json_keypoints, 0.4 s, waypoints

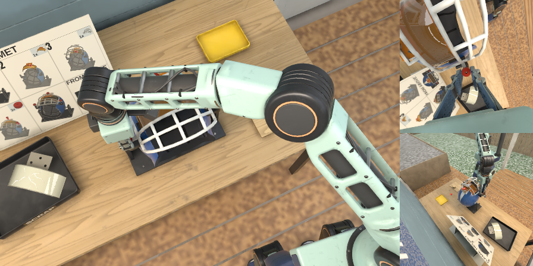R 459 450 1003, 0 0 -100, -100 1 0, 24. Base. Camera 115 366 1976, 30 -9 -95, -29 -96 0
{"arm": {"points": [459.4, 449.9, 1123.4, 481.5, 450.1, 1003.4, 437.2, 450.3, 1003.4]}, "base": [0.0, 0.0, 0.000]}

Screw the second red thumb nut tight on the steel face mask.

{"arm": {"points": [458.7, 450.1, 1123.3, 480.8, 430.4, 1003.3, 437.0, 470.4, 1003.4]}, "base": [0.0, -0.2, 0.000]}
